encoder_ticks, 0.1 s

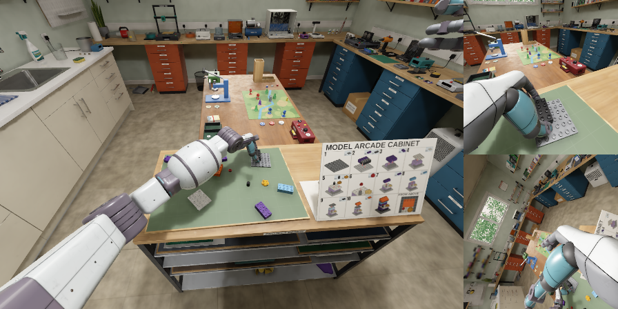R joints 25 60 37 136 -111 83 -55, 518 -416 616, 72 69 -12, 61 -70 -38, 119, tips 21 -14 152, 30 130 154, 6 130 155. L joints 61 12 -60 74 37 -49 55, 803 -176 36, -5 -48 -88, -99 12 -1, 37, tips 25 -19 153, 22 -95 155, 9 -56 78. Torso joints 547. Camera 136 -4 672, 73 -5 -69, -7 -100 0
2337,2730,2471,3595,784,2988,1426,119,21,-14,152,30,130,154,6,130,155,2747,2184,1365,2890,2470,1486,2676,37,25,-19,153,22,-95,155,9,-56,78,547

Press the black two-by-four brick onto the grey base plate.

2340,2732,2471,3592,785,2986,1425,119,21,-14,152,30,130,154,6,130,155,2743,2180,1362,2885,2451,1495,2684,22,24,-54,145,27,-61,146,9,-56,78,546
